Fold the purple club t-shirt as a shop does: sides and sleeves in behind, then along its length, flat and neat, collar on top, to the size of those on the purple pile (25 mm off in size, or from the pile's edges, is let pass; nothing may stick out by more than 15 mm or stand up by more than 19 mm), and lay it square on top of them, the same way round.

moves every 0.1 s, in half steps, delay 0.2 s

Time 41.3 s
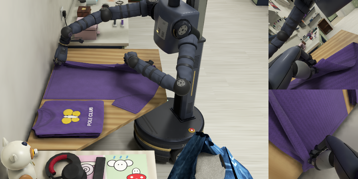C535 R385774715460581544502549413000t514536625i522550626m505551626r488547622l473549610e455713770 L502765695489586550505550414000t515462625i522448626m504449628r487453621l472451609e568742603

R499510494507500501500 L500530487506500499500
R499510494505500502500 L500530487504500500500
R501510497505498502500 L500530491504500500500e510508502
R501510497507498501500 L499530494504500500500
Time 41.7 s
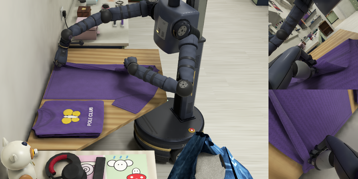C535 R385776714460578548502553415000t514536625i522550626m505551626r488547622l473549610e456713766 L502771692490584553504554416000t515462625i522448626m504449628r487453621l472451609e571745605

R499510498507500501500 L500532496504500498500
R501510497505500502500 L501530497504500498500
R502506499504500503500 L501518497504500498500
hold
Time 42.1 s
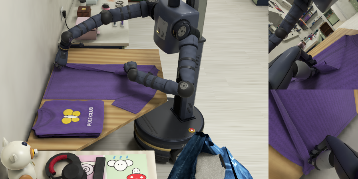C535 R385779713459575551502557418000t514536625i522550626m505551626r488547622l473549610e457714762 L502778691491582556505557418000t515462625i522448626m504449628r487453621l472451609e573748606

R498500501500500500500
hold
R500500500
hold
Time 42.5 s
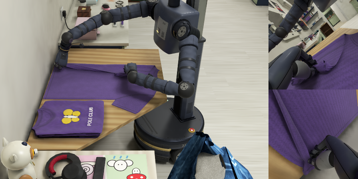C535 R385779713458575552501557418000t514536625i522550626m505551626r488547622l473549610e457715762 L502778691491582557505557418000t515462625i522447626m504449628r487453621l472451609e573748606

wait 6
R501500497502500499500 L501500502503500501500
R500500496504500500500
R500500491505498502500 L499500503504500500500
R501500488508498503500 L499500503507500501500
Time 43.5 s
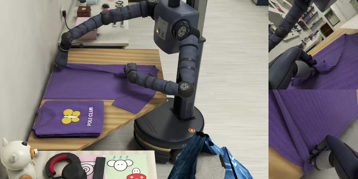C535 R385779713458574552502558419000t514536625i522550626m505551626r488547622l473549610e457715761 L502778692491581558505558419000t515462625i522447626m504449628r487453621l472451609e573748606

R500500487508498503500 L500500504509500500500
R500500487508498503500 L501500502509500500500
R499500489508500503500 L501498502509500500500
R501498488507500501500 L500500504509500500500
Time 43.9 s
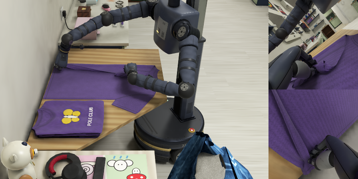C535 R385779711456571556502562422000t514536625i522550626m505551626r488547622l473549610e459715755 L502778692491578562505562422000t515462625i522447626m504449628r487453621l472451609e574750608

R499498489507498501500 L500500504506500499500
R499500494505498502500 L501500502504500500500
R501502497
hold
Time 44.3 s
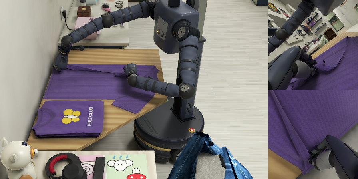C535 R385779708455567559502567425000t514536625i522550626m505551626r488547622l473549610e461715749 L502778693491575566505567426000t515462625i522447626m504449628r487453621l472451609e575752609

hold
hold
hold
hold
hold
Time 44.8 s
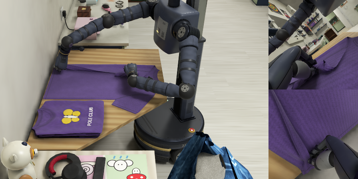C535 R385779708455567559501567426000t514536625i522550626m505551626r488547622l473549610e461715749 L502778693490574567504567426000t515462625i522447626m504449628r487453621l472451609e575752609

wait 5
R501498497t505534484i497482492m500491495r500502500l499502500 L499498498t504466483i497520491m500512493r500498501l500498501
R500496496t502514494i499499498m499504498r499511501l498508501 L498498496t502486493i498504497m499496498r499488502l498489502
R500496496t501492499i500517500m499514500r499519501l498521501 L500498496t500510499i499485500m501483500r499477502l499477501
R500498496t501482500i500523500m499518500r500521500l500522500 L500498496t500520500i500480499m502478499r500480500l501477499
R501498497t501478501i499522499m500514500r501513499l501515499 L500498496t500524501i500480499m502483499r501485499
R501496497t500488500i499512499m500511499r501509499l501507499 L500498496t500513500i500490499m501491498r501492499l502493499
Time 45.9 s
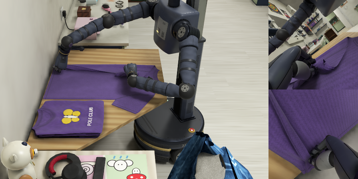C535 R385778708455567559501567426008t515536623i521558626m504560625r487561623l470563611e461714747 L502777692490574567504567426010t515464623i521440626m503438627r486436623l470434611e575752609

R501498497i499508500m500506500r500506499l501505499 L500498496t500504500m500497500
R503500492i500506500 L501498493m500499500
R508498483496502500500 L500498485i500501500
R514496474491502500500i501505500 L501498478
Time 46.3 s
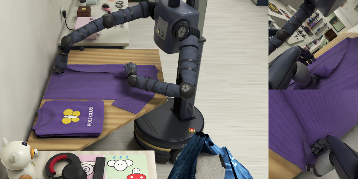C535 R385777707455567559501567426039t515519624i520572625m504574625r487574621l472575609e461714747 L502777691490574567504567426041t515481624i521425625m504426625r488425622l473424610e575751608

R519494469487502501500e491490518 L501498473
R521492470486504502500i501503501 L502498471
R523490478484506503500i500502501 L500498467
R524486485483508501500i500498501 L500498467
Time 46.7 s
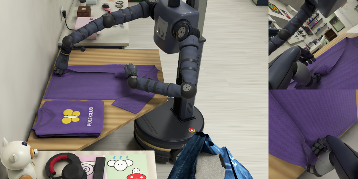C535 R389777701455570555500561421042t515519624i521577625m504574625r487575621l472577609e460713750 L502776686490574567504567426041t515481624i521426625m504426625r488425622l473423610e577749607

R524480491480510500500i500497500 L501494469497498499500
R524476495478512501500 L501492469492494497500e511474482
R526470499478514501500 L502486471489492494500
R529466500478514499500i500499500 L503480472486490493500
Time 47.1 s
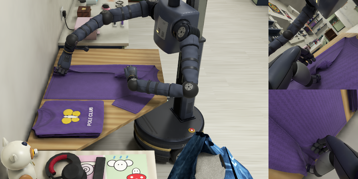C535 R394773697458577548493550414041t515519624i521575626m504574625r487575621l472577609e457711761 L502776679490575565506566425041t515481624i521426625m504426625r488425622l473423610e579746604

R528462498476514500500 L501476473485490492500
R526460499478514499500e494480549 L501472473485490492500
R524458500480514500500 L500468476486490493500
R523456502480514500500 L501466478487490495500
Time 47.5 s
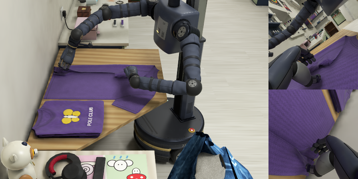C535 R400766696461584538484534408040t515519624i521574626m504574625r487575621l472577609e455708772 L502771673490582556515557419041t515481624i521426625m504426625r488425622l473423610e582738600

R522456501480512500500 L500466482487492495500
R521458501482510500500 L500468487489492494500
R518460500485510500500 L499470489490492493500
R514466502489508501500 L499474489491494495500
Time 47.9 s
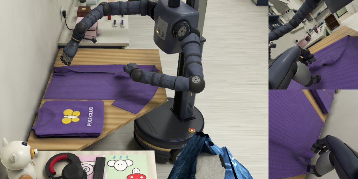C535 R405757696464589529474520405040t515519624i521574626m504574625r487575621l472577609e454705781 L503764668490588547523548415041t515481624i521426625m504426625r488425622l473423610e584732597

R509480500493504499500 L501484493
R503494501497502499500
hold
hold
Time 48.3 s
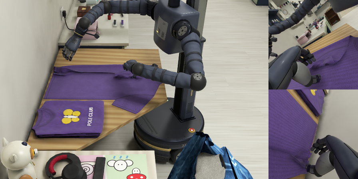C535 R408751696465591524470513406040t515519624i521574626m504574625r487575621l472577609e454704784 L503760666491590542527543414041t515481624i521426625m504426625r488425622l473423610e584729596

R496500502498498501500 L499500507497500499500t500504500i500495500m500495500r500496500l500495500
R492500506497496499500 L500498513496502500500t500512500i500487500m500487500r500487500l500487499
R486500509496494500500 L501498522493502499500t500520500i500479500m500481500r500483500l500485498e486492498
R482502508494492501500 L503500525491502500500t500524499i500479500m500477500r500481500l500483495e484494499
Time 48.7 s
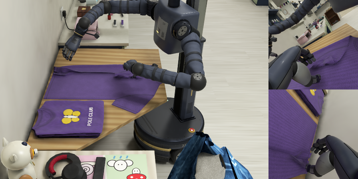C535 R407751697465591523471512405040t515519624i521574626m504574625r487575621l472577609e455704785 L503760667491591541527542413046t515483624i521423625m504423625r488423622l473420610e583729596

R481504511493490499500 L502500528489504501500t500519499i500482499m500481500r500481499l500487495
R479506512493488499500 L504500531488504499500l499490495
R475506514491488500500 L503500534486504498500t500504499i500496499r500493499l499494497
R472510515489486501500 L502500537484504499500
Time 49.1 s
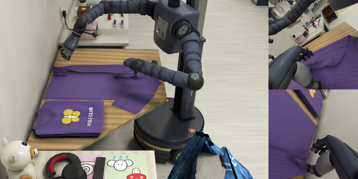C535 R404752698464592516477508403040t515519624i521574626m504574625r487575621l472577609e455706788 L503760672492593535525536410096t515510624i521396625m504396626r487398622l473399604e578729596

R472512515488484499500 L502502537483506497500m500499500r500499500
R472516515488484499500 L502504537481506498500
R470518516487482500500 L503504534481506498500
R472522515487482500500 L502504532479506499500
